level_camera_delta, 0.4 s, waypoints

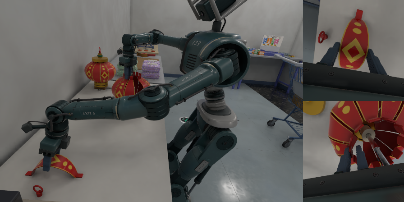R -117 320 1029, 0 100 0, 52 0 85, 14. L -323 486 498, -26 97 0, -2 0 100, 63. Base. Camera 1319, 3 41 91, 100 -8 0

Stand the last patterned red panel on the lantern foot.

R500481500500500500501 L500481500500500500494 B500500500
